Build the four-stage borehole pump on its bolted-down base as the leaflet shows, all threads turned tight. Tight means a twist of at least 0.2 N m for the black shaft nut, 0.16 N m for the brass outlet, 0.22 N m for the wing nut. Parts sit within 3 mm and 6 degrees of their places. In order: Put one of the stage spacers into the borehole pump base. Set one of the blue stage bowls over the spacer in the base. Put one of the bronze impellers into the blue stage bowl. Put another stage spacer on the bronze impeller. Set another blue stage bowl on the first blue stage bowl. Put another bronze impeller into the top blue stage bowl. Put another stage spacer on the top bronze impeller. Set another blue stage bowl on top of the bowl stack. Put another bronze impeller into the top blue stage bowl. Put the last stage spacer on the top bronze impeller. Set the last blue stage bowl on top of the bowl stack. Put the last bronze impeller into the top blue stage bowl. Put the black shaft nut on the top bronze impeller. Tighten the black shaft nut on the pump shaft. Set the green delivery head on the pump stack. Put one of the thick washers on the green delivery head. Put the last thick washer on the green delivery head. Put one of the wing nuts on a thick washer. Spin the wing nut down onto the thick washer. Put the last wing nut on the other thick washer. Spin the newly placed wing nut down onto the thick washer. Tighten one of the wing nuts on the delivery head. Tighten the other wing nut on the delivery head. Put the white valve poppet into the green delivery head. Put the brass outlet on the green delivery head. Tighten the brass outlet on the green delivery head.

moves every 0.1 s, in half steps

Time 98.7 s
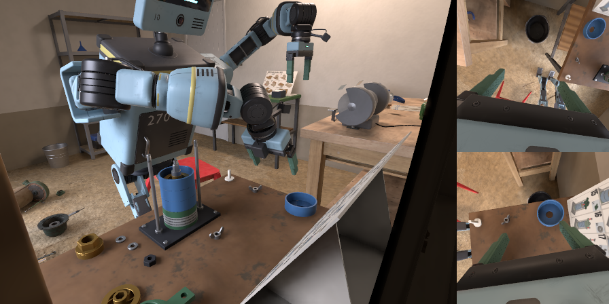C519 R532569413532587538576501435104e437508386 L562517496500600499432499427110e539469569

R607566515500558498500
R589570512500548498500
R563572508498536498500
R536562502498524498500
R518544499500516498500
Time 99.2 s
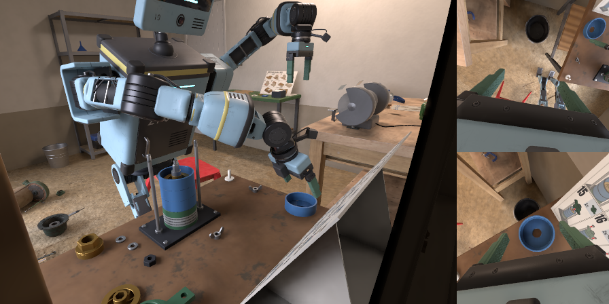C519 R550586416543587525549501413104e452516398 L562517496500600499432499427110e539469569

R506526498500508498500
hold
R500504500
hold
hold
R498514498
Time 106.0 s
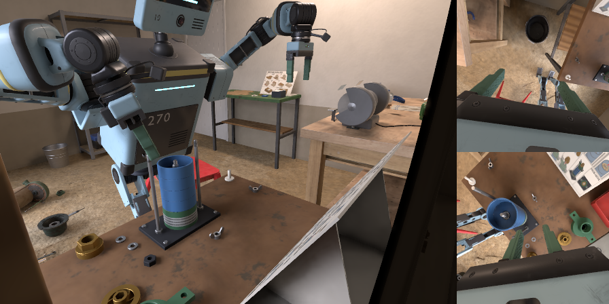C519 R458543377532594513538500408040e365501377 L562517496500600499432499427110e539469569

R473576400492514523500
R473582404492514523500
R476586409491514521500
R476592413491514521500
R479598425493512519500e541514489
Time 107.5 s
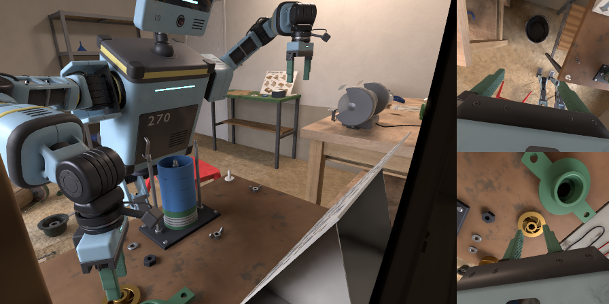C519 R447592339501600500518500402040e382512372 L562517496500600499432499427110e539469569

R498530504
R500530502
R500526500
R500520500500500500473
hold
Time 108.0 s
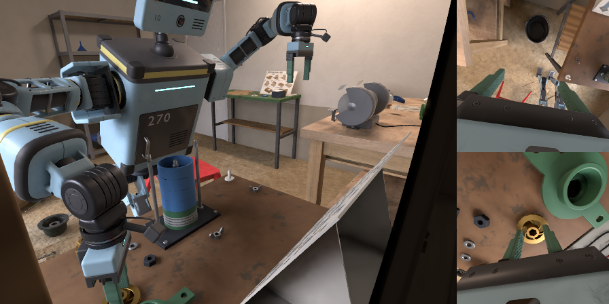C519 R447599339500600500518500402038e383515371 L562517496500600499432499427110e539469569

hold
hold
R500496500
R500480500
R500458500e492476503
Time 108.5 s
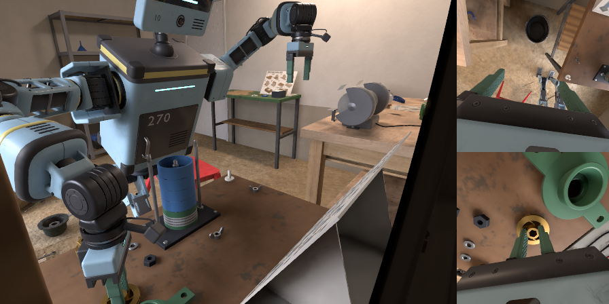C519 R447598339500600500518500402022e383514372 L562517496500600499432499427110e539469569

R500422504
R503390508500498502500
R505372514500496502500
R506370524500494500500
R509376539500494500500e485454511
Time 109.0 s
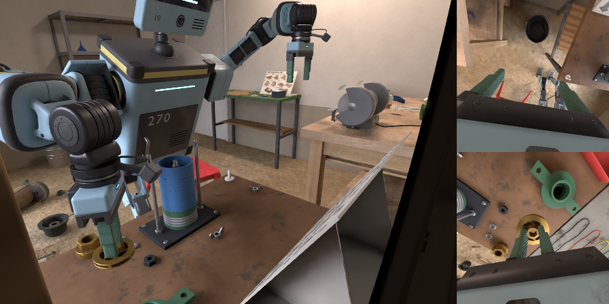C519 R448570342500600500520500402022e378504373 L562517496500600499432499427110e539469569

R514388553500494500500e495454510
R521408573500494502500e499460510
R526428590e507468508
R529442604502494500500e511470507
R532450616502494500500e517466509
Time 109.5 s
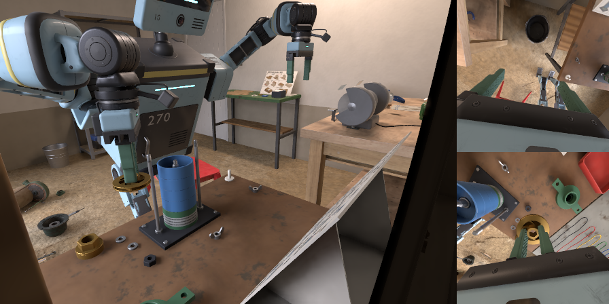C519 R453547362500600499526499403022e378494376 L562517496499600499432499427110e539469569

R533456624502494500500e527462510
R535464624500494500500e535462510
R532482616e537470507
R527502600502496500500e541476507
R521526575
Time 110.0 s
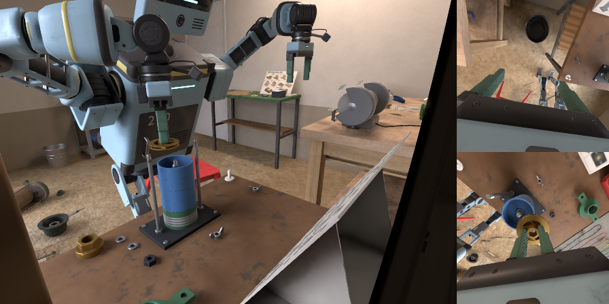C519 R462540393500600499530499405022e386485378 L562517496500600499432499427110e539469569

R516542551502498500500
R508546530
R503534512
R500518502
hold
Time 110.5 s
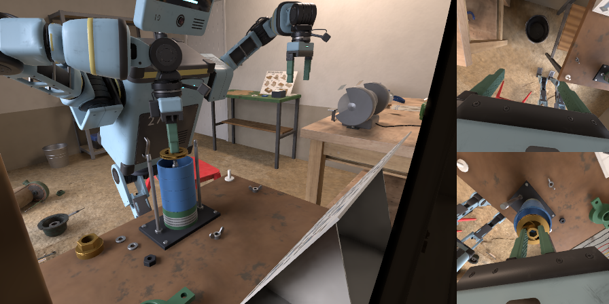C519 R464549400500600500531500405022e391487377 L562517496500600499432499427110e539469569

hold
hold
R500510502500498498500
R500520502500496498500
R500522502
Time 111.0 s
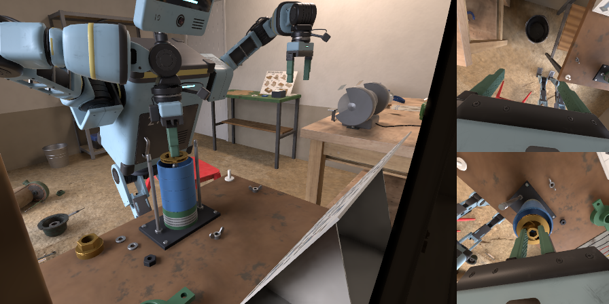C519 R464552400501600500532499405022e391488377 L562517496500600499432499427110e539469569

R502520500
R500520500
R500520500
R500520500e504502500
R500518500
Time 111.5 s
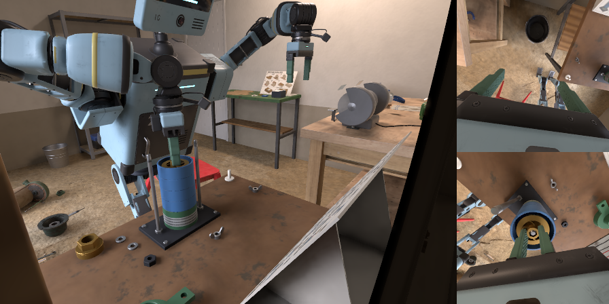C519 R464558400501600500532499405022e392490376 L562517496500600499432499427110e539469569

R500514500
R500512500
R498508500
hold
hold
R500502500
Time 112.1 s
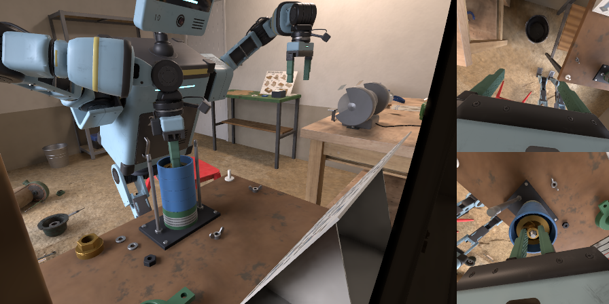C519 R464560400501600500532499405022e392491376 L562517496500600499432499427110e539469569

R500502500500500500512
hold
hold
hold
R500498500
R500484500
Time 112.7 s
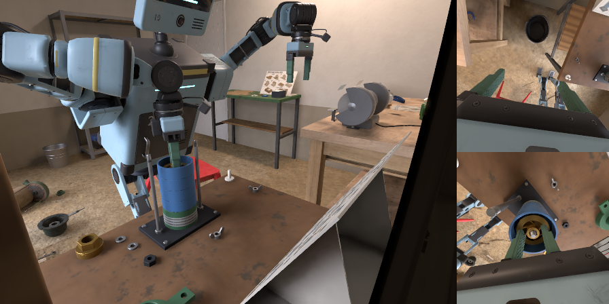C519 R464559400501600500532499405034e392491376 L562517496500600499432499427110e539469569

R500466498500498500508
R497446486500496500500
R492434472500494500500
R484436447500492500500e466486506
R479446423500490500500
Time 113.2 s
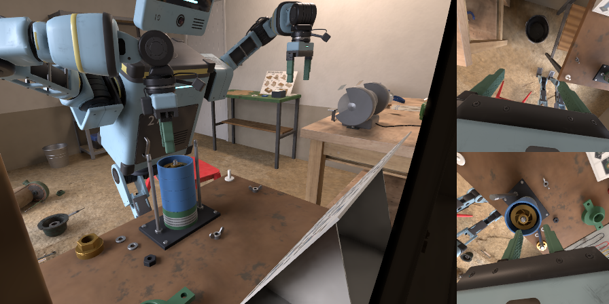C519 R461545392501600500537499407042e386488377 L562517496500600499432499427110e539469569

R476462411500488502500
R476480413498488502500
R479504423498488500500
R481530435498488500500
R484564445500488502500e487528493
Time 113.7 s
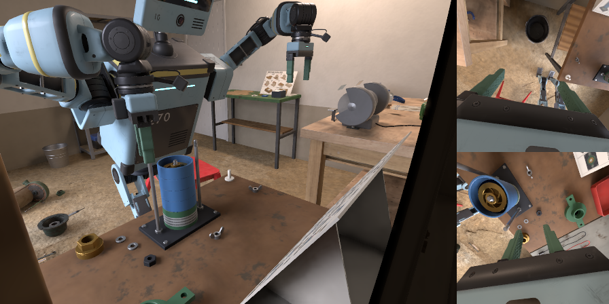C519 R456545372501600500548499412042e379493376 L562517496500600499432499427110e539469569

R489590453500486502500e491536491
R492608464498482500500e493538490
R494618474498482500500
R495620484500484500500
R497618490500486500500
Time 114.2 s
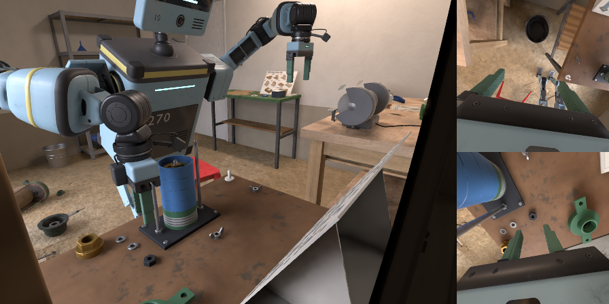C519 R454572364500600500559500420042e379503373 L562517496500600499432499427110e539469569

R498604494498488500500
R500584498498492500500e514524495
R500558500500496500500
R500536500
R500518500500498498500
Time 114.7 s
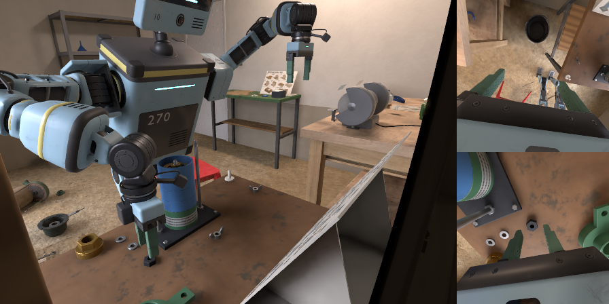C519 R453593363499600500565500424042e382510372 L562517496500600499432499427110e539468569

hold
R500498500500500500500
hold
R500502500
R498512500
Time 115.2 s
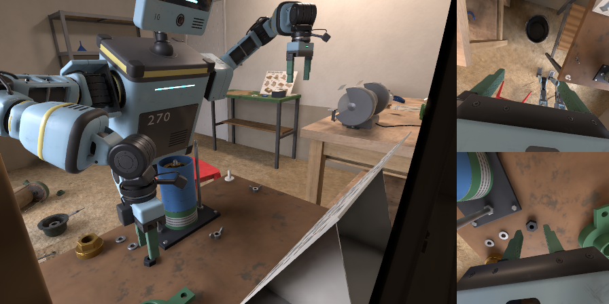C519 R453593363500600500565500424042e382511372 L562517496500600499432499427110e539468569

R496522502
R496528502500502500500
R498530502
R500524500
R500518500500500500471
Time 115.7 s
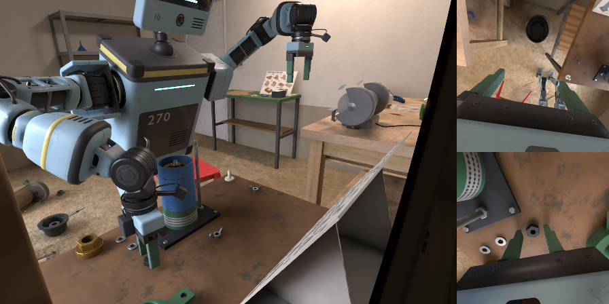C519 R453600364500600500564500423041e383513372 L562517496500600499432499427110e539468569

R500510500
hold
hold
R500498500
R500484500500496500500
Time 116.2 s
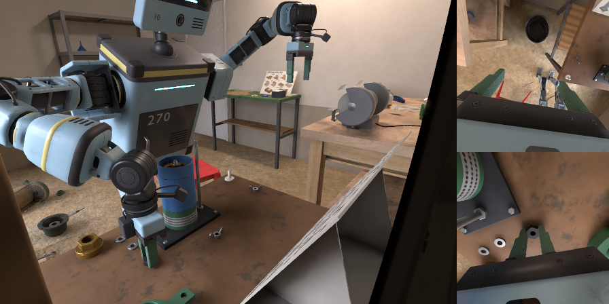C519 R453601364500600500564500423024e383514372 L562517496500600499432499427110e539468569

R500462500500490500500
R500432502500472500500e486472503
R502410506500452500500e484462505
R503404510500440502500
R505406510500432502500
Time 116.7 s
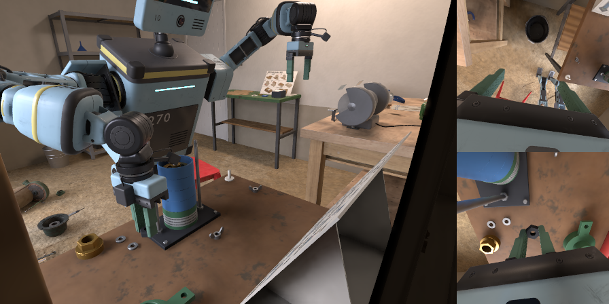C519 R453580365500600500589500453024e379507373 L562517496500600499432499427110e539469569

R503418516500430502500
R505422518500430500500
R508426522500430500500e500470506
R508430526500430502500
R510434529498430502500
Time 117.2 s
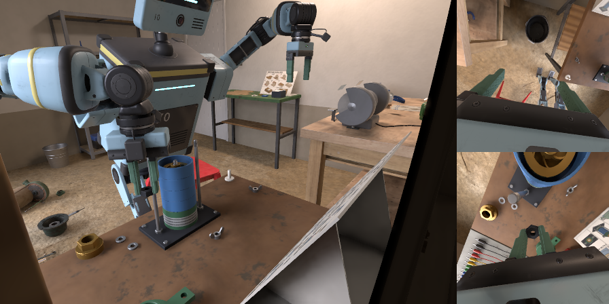C519 R455560371500600500598500518024e378500374 L562517496500600499432499427110e539469569

R510440533498430502500
R511440539500430500500
R513444543500430500500e514476505
R515448549500430502500e521470507
R518452557500430502500
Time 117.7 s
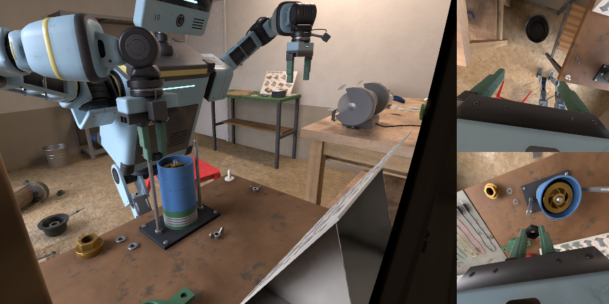C519 R458545382500600500567500574024e382494375 L562517496500600499432499427110e539469569

R518460563500432500500
R519468565500436500500
R518490561500444502500
R516514553500454500500e530494502
R511540539502460500500e520504499
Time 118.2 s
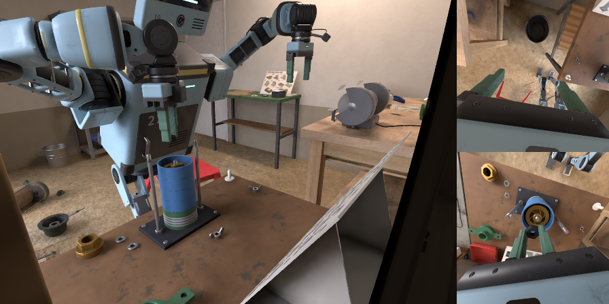C519 R463542398500600499520501598024e389490376 L562517496500600499432499427110e539469569

R506554524502464500500
R503548510500474500500
R502532504500484500500
R500516502500492500500
hold
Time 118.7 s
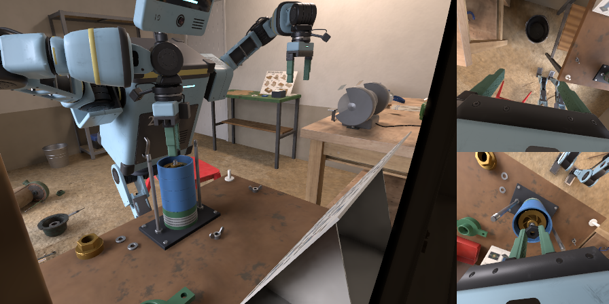C519 R464551400500600500502500600024e392494375 L562517496500600499432499427110e539469569

hold
hold
R500508496
R502518496
R500520498
R500516500
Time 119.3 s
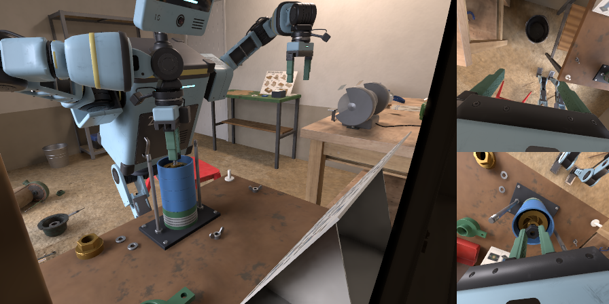C519 R464554400500600500502500600024e392496374 L562517496500600499432499427110e539469569

R500512498
R500510498
hold
R502504498
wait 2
R502504498500550500500e496494500
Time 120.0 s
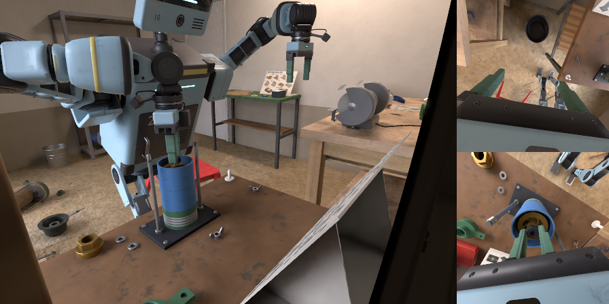C519 R464555400500600500502500600024e392497374 L562517496500600499432499427110e539469569

R502504498500600498500
R500504496500620498500e496486504
R500504496502622498500
R500504496502622500500e496486504
R500504496502622498500
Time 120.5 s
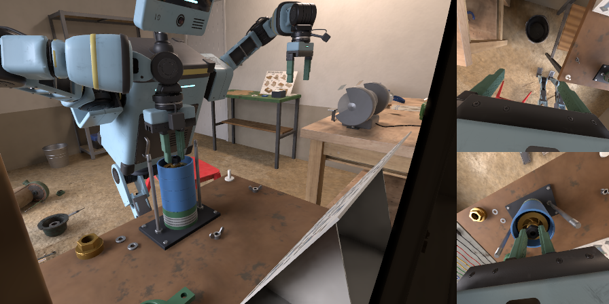C519 R464556400500600500586500551024e391493375 L562517496500600499432499427110e539469569

R500504496502624498500
R500504496502622500500e498488504
R498504496500624500500
R498504496500622500500e498482506
R498504496500622500500
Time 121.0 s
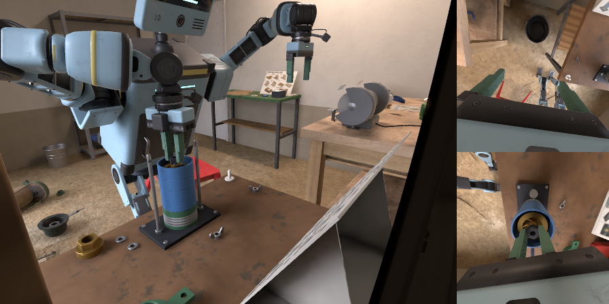C519 R464556400500600500582500443024e391489377 L562517496500600499432499427110e539469569

R498504496500622498500e499480508
R498504496500624498500
R498504496500622500500e501482508
R498504496500624500500
R498504498502624500500e501478510
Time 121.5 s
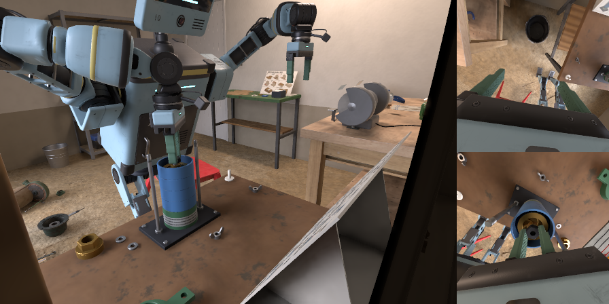C519 R464556400500600500485500401024e392485379 L562517496500600499432499427110e539469569

R498504498502622500500
R498504498500622500500
R498504496500624500500e501478510
R498504496502622498500
R498504496500622498500e505474516
